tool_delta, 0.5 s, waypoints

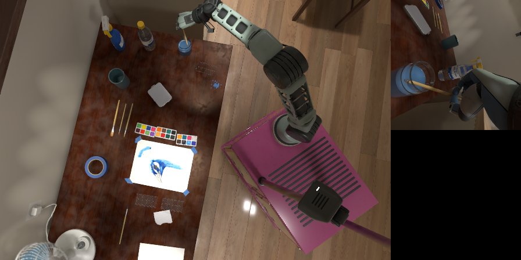R -71 1056 613, -30 89 35, -90 -15 -40, 0, tips 14 30 90, 17 43 92, 6 36 59, -8 34 53, -18 33 47. Camera 1196, 0 100 9, 100 0 0

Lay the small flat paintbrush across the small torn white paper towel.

R448511443t500504498i500497498m500500499r500501498l500501499
